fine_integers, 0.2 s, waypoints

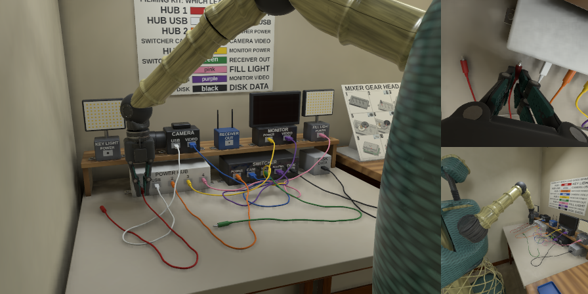R 896 6 51, 0 0 -100, -39 -92 0, 11. Base. Camera 21 451 431, 73 -63 -26, -65 -76 -1
89649,639,5128,-30753,6259,45,1077,0,0,0

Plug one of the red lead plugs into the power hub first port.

91687,-43,5098,-30750,6272,29,30,22,5,-1
